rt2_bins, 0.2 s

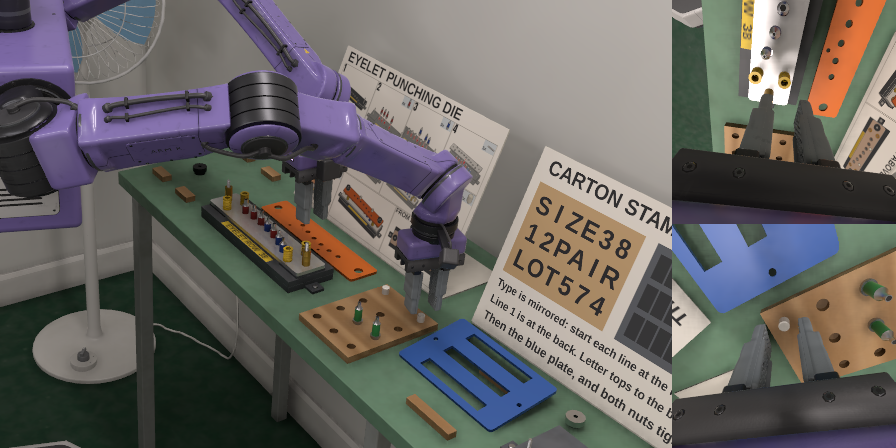R 630 -240 48, 0 0 -100, -100 -8 0, 30. L 495 -58 117, 0 0 -100, 94 33 0, 24. Base. Camera 80 -1436 902, 28 83 -49, 96 -27 8

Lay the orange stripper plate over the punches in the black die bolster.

0 128 128 128 128 128 128 174 141 159 129 128 128 128 82 128 128 128
